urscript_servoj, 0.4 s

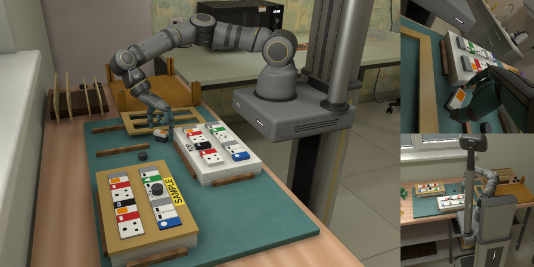R joints 40 77 74 73 -37 90 -109, 478 46 865, 0 0 -100, -70 72 0, 35, tips 13 7 104, 12 71 105, 6 37 62. Torso joints 535. Base. Camera 681 949 1321, -30 -83 -46, -94 34 0
servoj([0.7005, 1.3501, 1.2836, 1.2664, -0.6506, 1.5704, -1.9036])
rq_move(145)
set_thumb([0.013, 0.007, 0.104])
set_index([0.012, 0.071, 0.105])
set_middle([0.006, 0.037, 0.062])
set_torso([0.535])
set_base([0.000, 0.000, 0.0000])

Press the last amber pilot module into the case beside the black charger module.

servoj([0.6931, 1.3706, 1.2639, 1.2596, -0.6624, 1.5515, -1.9180])
rq_move(146)
set_index([0.012, 0.072, 0.105])
set_middle([0.006, 0.036, 0.062])
